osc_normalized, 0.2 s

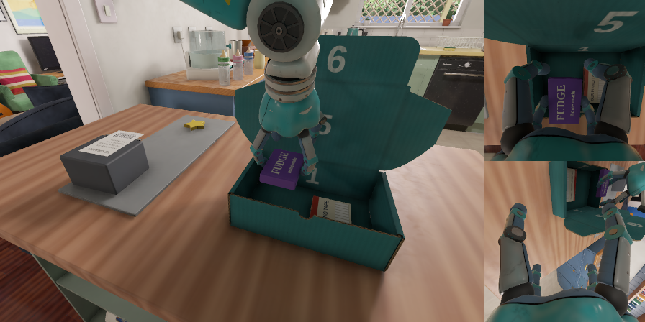R 549 -234 1063, 1 67 -75, 72 51 47, 126, tips 0 -73 123, 73 0 123, 0 73 123, -73 0 123. L 503 72 967, 42 -1 -91, 63 -72 30, 77, tips 0 46 123, 37 0 123, 0 -45 123, -46 0 123. Base. Head 20 31. Camera 161 31 1149, 80 29 -52, 34 -94 0

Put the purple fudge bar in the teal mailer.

[0.000, 0.000, 0.000, 0.000, 0.000, 0.000, -1.00, 0.000, 0.000, 0.000, 0.000, 0.000, 0.000, 0.000, 0.000, 0.000, 0.000, 0.000, 0.000, 0.000, -0.004, -0.195, 0.000, 0.000, 0.000, 0.00, 0.000, 0.000, 0.000, 0.000, 0.000, 0.000, 0.000, 0.000, 0.000, 0.000, 0.000, 0.000, 0.000, 0.000, 0.000, 0.000, 0.000]
